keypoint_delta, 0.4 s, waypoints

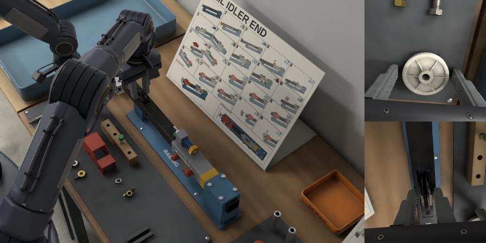R -112 1105 996, 0 100 0, -82 -1 -57, 25. L -296 1185 1043, 0 100 0, -57 0 82, 79. Base. Camera 1206, 0 78 63, 100 0 0

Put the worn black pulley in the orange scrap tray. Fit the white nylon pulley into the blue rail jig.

R500500500480500485521500514 L500500501513500479486500519 B500500500
